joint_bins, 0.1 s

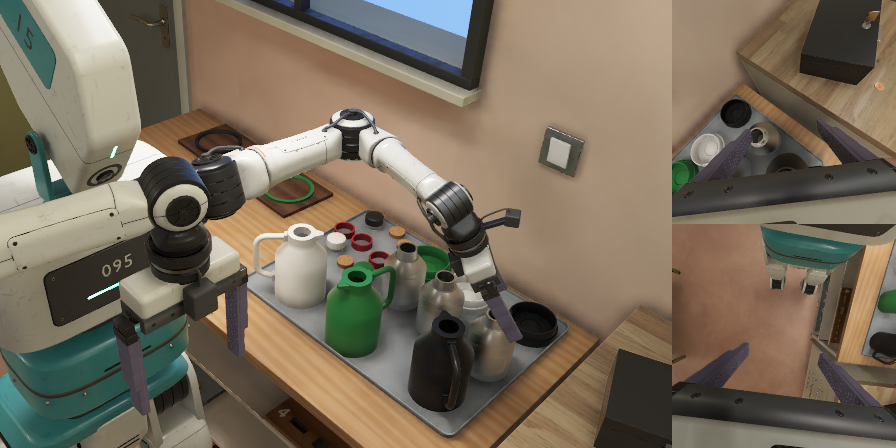R joints 136 17 -98 89 -46 96 -108, 371 -34 435, 0 0 -100, 0 100 0, 128. L joints 110 90 -106 107 -117 80 66, 455 576 232, 36 38 -86, 72 -69 0, 120. Torso joints 388. Base. Camera 916 -369 1107, -56 59 -58, 70 71 5

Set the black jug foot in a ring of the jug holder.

128 128 128 128 128 128 128 255 122 127 126 115 127 122 129 239 128 128 128 128
